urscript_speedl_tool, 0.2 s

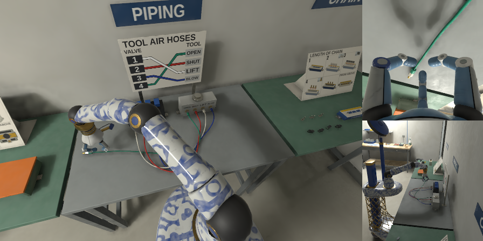R -410 714 421, -6 100 0, 11 1 -99, 27, tips 0 -22 132, 19 10 132, -19 11 133. Base. Camera 1605, 0 76 65, 100 0 0

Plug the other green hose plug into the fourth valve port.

speedl(in_tool([0.000, 0.000, 0.000, 0.00, 0.00, 0.00]), a=5)
rq_move(206)
set_thumb([0.000, 0.000, 0.000])
set_index([0.000, 0.000, 0.000])
set_middle([0.000, 0.000, 0.000])
set_base([0.000, 0.076, 0.00])
